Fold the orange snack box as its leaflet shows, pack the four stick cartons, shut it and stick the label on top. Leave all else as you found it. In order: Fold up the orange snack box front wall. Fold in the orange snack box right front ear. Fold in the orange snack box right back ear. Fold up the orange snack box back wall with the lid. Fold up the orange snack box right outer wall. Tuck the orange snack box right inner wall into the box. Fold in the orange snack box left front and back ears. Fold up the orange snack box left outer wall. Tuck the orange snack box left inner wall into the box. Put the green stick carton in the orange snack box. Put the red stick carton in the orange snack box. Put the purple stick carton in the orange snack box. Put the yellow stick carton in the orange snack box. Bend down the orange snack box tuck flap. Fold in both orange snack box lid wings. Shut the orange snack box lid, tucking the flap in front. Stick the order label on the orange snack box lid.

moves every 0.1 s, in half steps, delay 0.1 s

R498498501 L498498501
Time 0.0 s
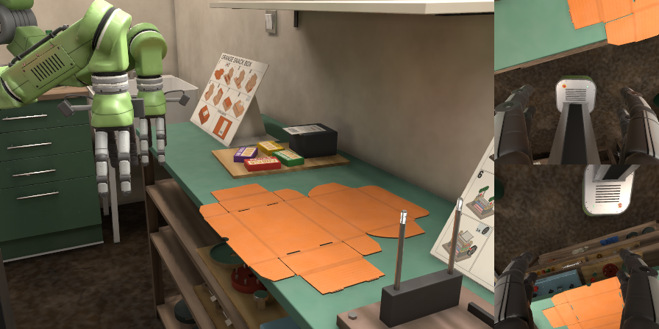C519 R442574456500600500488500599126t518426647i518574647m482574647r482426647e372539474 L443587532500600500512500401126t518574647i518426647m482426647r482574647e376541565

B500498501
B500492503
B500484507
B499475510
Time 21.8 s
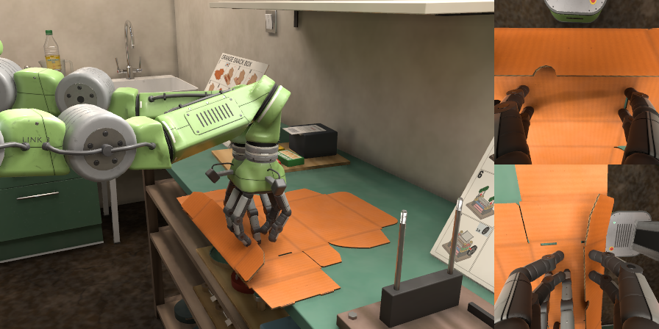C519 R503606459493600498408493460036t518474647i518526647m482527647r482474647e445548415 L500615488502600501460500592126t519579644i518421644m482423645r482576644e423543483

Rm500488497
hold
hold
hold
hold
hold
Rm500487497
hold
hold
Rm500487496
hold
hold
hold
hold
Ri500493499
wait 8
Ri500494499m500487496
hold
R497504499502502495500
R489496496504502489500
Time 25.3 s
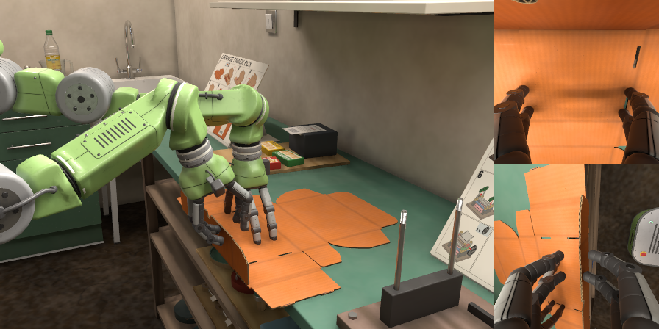C519 R488600452534593515414537464035t518474647i518525647m482519646r482474647e412561392 L500615488502600501460500592126t519579644i518421644m482423645r482577644e423543483

R488504497500500496500m500507501
hold
hold
hold
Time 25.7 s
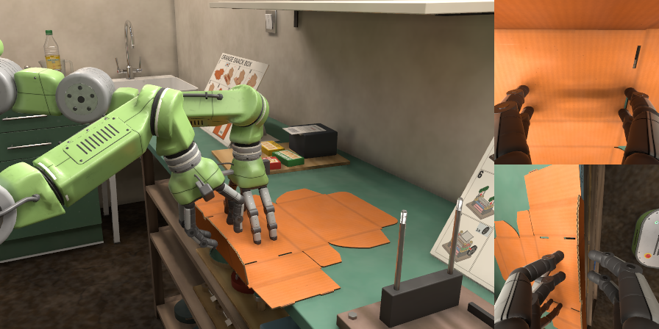C519 R487601452536592515415539464036t518474647i518526647m482526647r482474647e410562391 L500615488502600501460500592126t519579644i518421644m482423645r482577644e423543483

R510486473500496500500
R521472444499496503500
R522474433499516516500
R516486440497538532500
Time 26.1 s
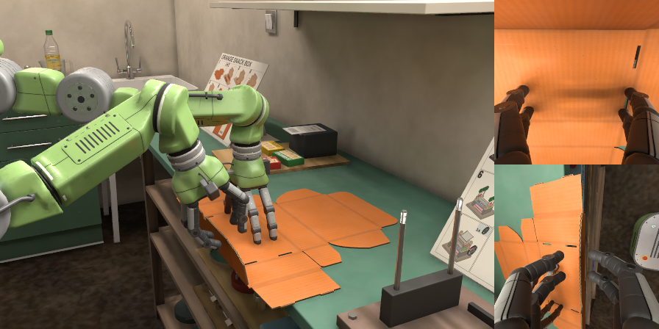C519 R489597443532594515413535466036t518474647i518526647m482526647r482474647e410560390 L500615488502600501460500592126t519579644i518421644m482423645r482577644e423543483

R514494445496550539500
R508494450498556538500
R476498467507578525500
R445506486515600509500
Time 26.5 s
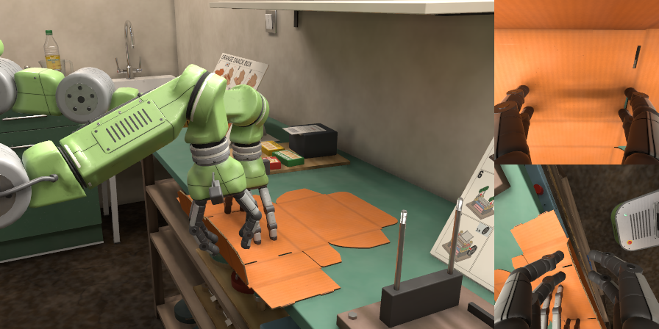C519 R489596433512599507401512506036t518474647i518526647m482526647r482474647e416553393 L500615488502600501460500592126t519579644i518421644m482423645r482577644e423543483

R432526501521610497500
R443542506525604493500
R474552510518574496500
R504548514506540504500
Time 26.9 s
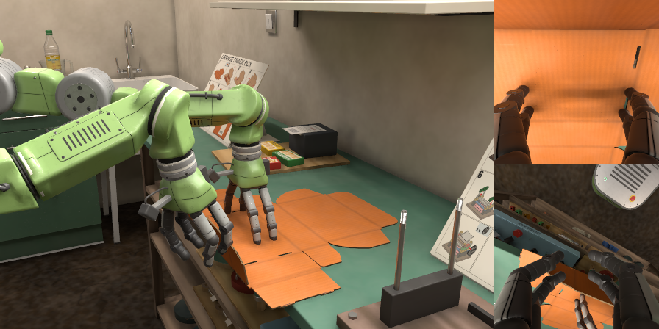C519 R479603433521597510428508569036t518474647i518526647m482526647r482474647e403554385 L500615488502600501460500592126t518579644i518421644m482423645r482577644e423543483

R529528520495512518500
R541506523488496527500
R543490517487478524500
R538490511490464516500
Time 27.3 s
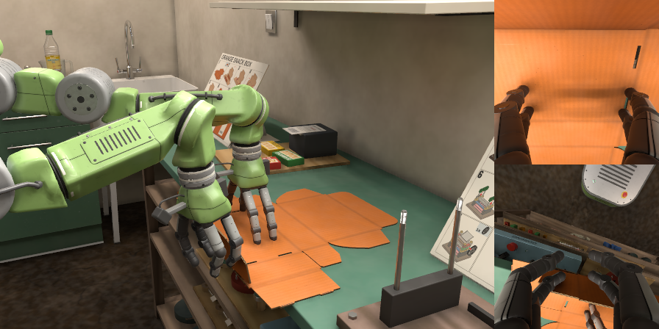C519 R485606437507600504427502569036t518474647i518526647m482526647r482474647e417552394 L500615488502600501460500592126t519579644i518421644m482423645r482577644e423543483

R530496508493456508500
R525496511496454502500
R519498513499450498500
R516498515499446498500
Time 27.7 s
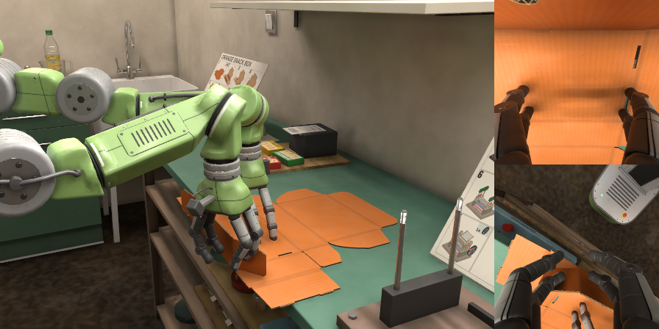C519 R491606439503600502409502542036t518474647i518526647m482526647r482474647e424552398 L500615488502600501460500592126t519579644i518421644m482423645r482577644e423543483

R510498517499444498500
R507498519499442498500
R504500518499434498500r500501500
R503500516497432497500
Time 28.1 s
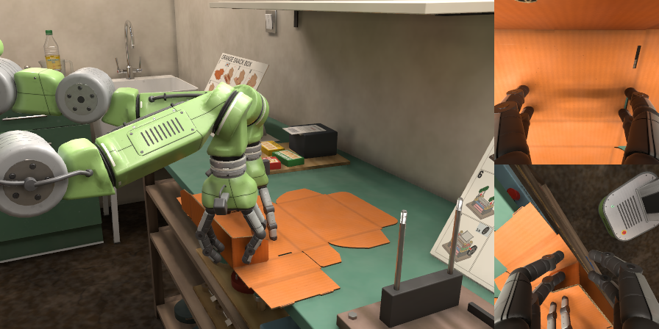C519 R493606442503600502400503501036t518474647i518526647m482526647r482473647e427553400 L500615488502600501460500592126t519579644i518421644m482423645r482577644e423543483

R501500511497454499500
R500498504500480500500
hold
hold
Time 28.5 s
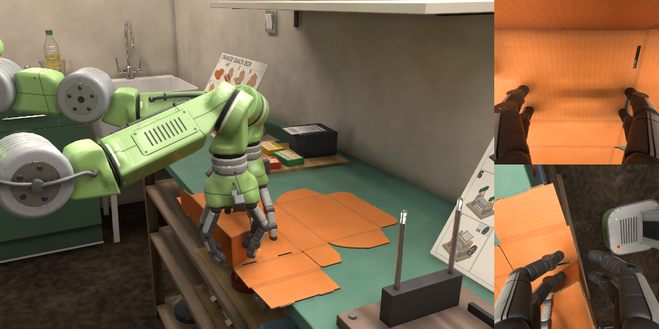C519 R493606443503600502402503479036t518474647i518526647m482526647r482474647e427554401 L500615488502600501460500592126t519579644i518421644m482423645r482577644e423543483

hold
R495500509499476498500t500503500i500497500m500497500
R490500516497452499500t500508500i500492500m500492500
R486500522497460499500t500512500i500488500m500488500
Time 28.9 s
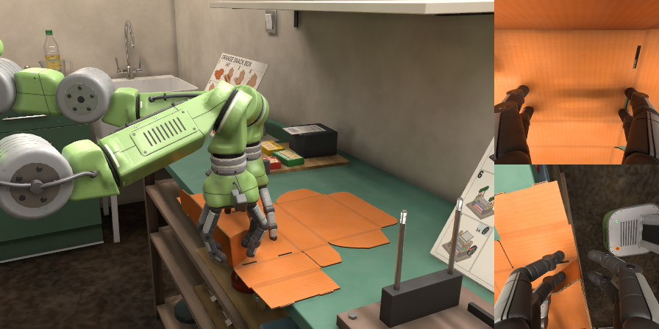C519 R492605444503600502405504469033t518476647i518525647m482525647r482474647e427554401 L500615488502600501460500592126t519579644i518421644m482423645r482577644e423543483

R487500524500484500500t500512500i500488500m500488500
R489498523t500501499i500497499m500497499r500505499
R490498520t500506495i500488493m500488493r500519494
R492498517500500500500t500515491i500476486m500475485r500532487
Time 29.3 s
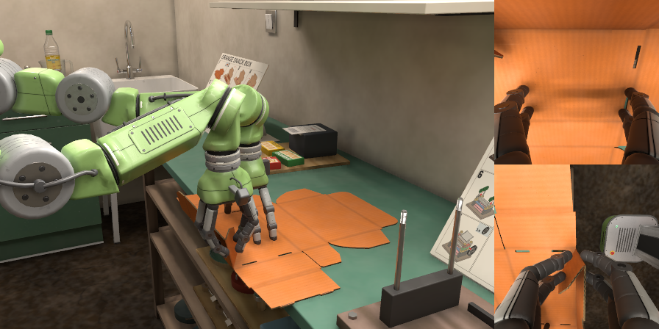C519 R489605448503600502409503458011t518486645i518513645m482514645r482479646e427555402 L500615488502600501460500592126t519579644i518421644m482423645r482577644e423543483

R495500513t500522487i500468479m500467479r500537480
Rt500515491i500475484m500475484r500528484
R499498507t500513493i500476485m500476486
Rt500513493m500477486r500527485
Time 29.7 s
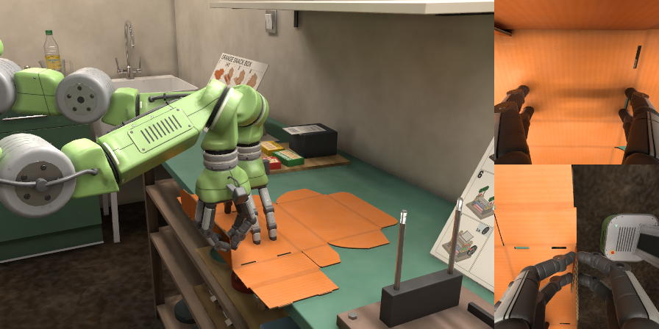C519 R489606449503600501409503458000t519493641i518507641m482506641r482488643e427555403 L500615488502600500461500592126t519580643i518421644m482423645r482577644e422543483

hold
Rt500510495i500481490m500482490r500521490
R496496506501500497500t500503498i500493497m500493497r500508497
R497494508503502497500t500499500i500501500m500501500r500499500
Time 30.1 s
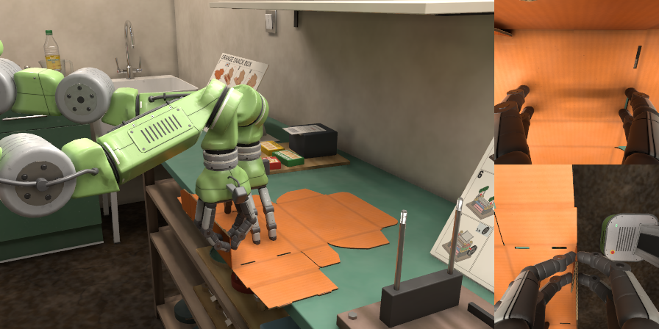C519 R489606450504600501409504458000t519493642i518507642m482506642r482487643e427555403 L500615488502600500461500592126t519580643i518421644m482423645r482577644e422543483

R499486507t500499500m500501500
R507476506t500499500i500501500m500501500r500499500
R513462499t500498500i500501500m500501500r500498500
R518452492t500493501i500507500m500507500r500494500e516486506 Le500504500
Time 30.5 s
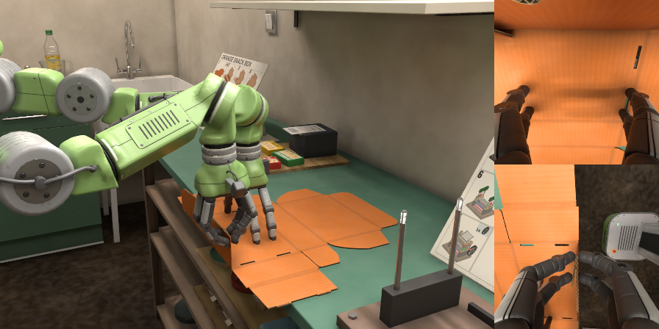C519 R490601450505600503409505459003t519491642i518510643m482510643r482485643e427553403 L500615488502600500461500592126t519580643i518421644m482423645r482577644e422543483

R528444479t500484503i500518502m500519502r500484502
R541448466504500498500t500478504i500525503m500525503r500479503
R573462453527504492500t500476503i500525503m500525503r500477502
R599478448553510486500t500482502i500518502m500518502r500484501
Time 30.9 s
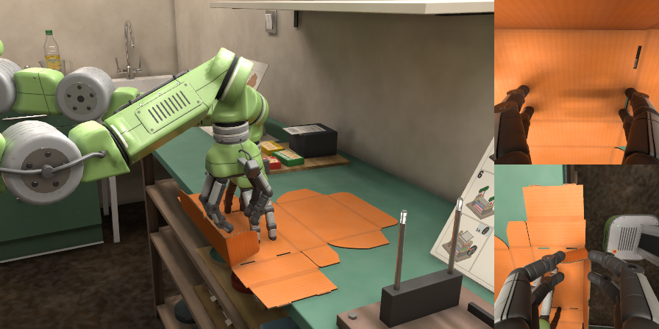C519 R499591445507599510409510460048t519468646i518533646m482533646r482465646e431551401 L500615488502600500461500592126t519580643i518421644m482423645r482577644e423543483

R610488452564518486500t500489501r500492501
R603492461562528491500 L493516499
R584498481553542506500e514510478 L489498496499498503500e493510499
R564504501548554522500e529500482 L481480493501496502500e482504495
